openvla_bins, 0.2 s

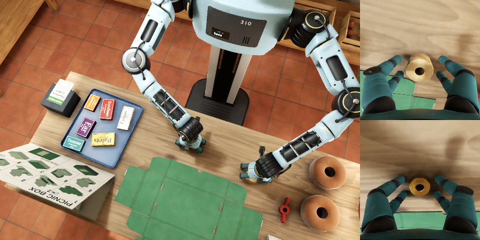R 46 108 1116, 4 34 94, 94 31 -15, 57, tips 19 -37 131, 19 36 131, -19 36 131, -19 -37 131. L 300 223 1049, 3 34 94, 98 16 -9, 71, tips 19 44 131, 19 -44 131, -19 -44 131, -19 44 131. Base. Camera 1960, -3 -34 -94

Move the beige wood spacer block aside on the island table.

128 128 128 128 128 128 132 128 128 128 128 128 128 128 128 128 128 128 128 128 128 128 128 128 128 163 128 128 128 128 128 128 128 128 128 128 128 128 128 128 128
